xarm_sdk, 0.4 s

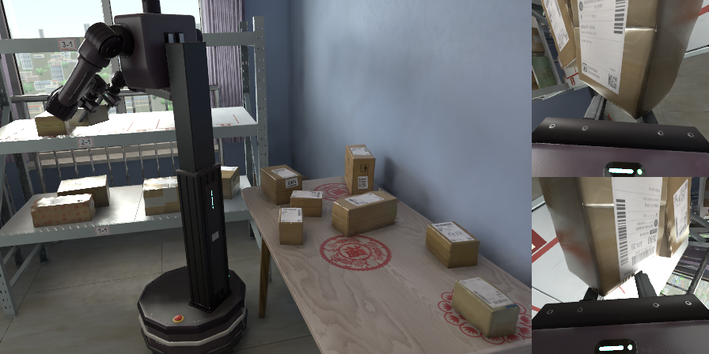R 611 -108 376, 67 15 -73, 70 19 68, 40. L 567 60 375, 66 19 -73, -71 -18 -68, 40. Base. Camera -1165 1198 704, 49 -81 -34, -86 -51 -3
right.set_servo_cartesian([610.5, -108.4, 376.2, 136.8, 1.0, 103.8])
right.set_gripper_position(311)
left.set_servo_cartesian([566.8, 59.6, 374.7, -136.8, 1.0, -74.7])
left.set_gripper_position(311)
base.move(0.0, 0.0, 0.0)

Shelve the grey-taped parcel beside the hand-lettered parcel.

right.set_servo_cartesian([663.5, -84.3, 362.9, 136.4, 0.6, 119.6])
right.set_gripper_position(308)
left.set_servo_cartesian([586.6, 46.2, 364.3, -136.5, 0.4, -59.5])
left.set_gripper_position(305)
base.move(0.1, 0.0, 0.0)
